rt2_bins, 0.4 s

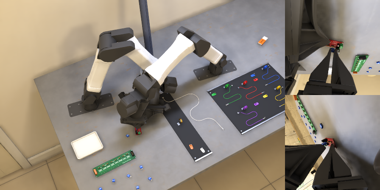R 230 -131 13, 75 -36 -56, -51 23 -83, 0. L 248 -139 35, -4 -34 -94, 99 -17 2, 8. Camera 849 -293 1136, -55 16 -82, 31 95 -2

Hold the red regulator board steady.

0 128 128 128 128 128 128 255 128 128 126 128 128 128 239
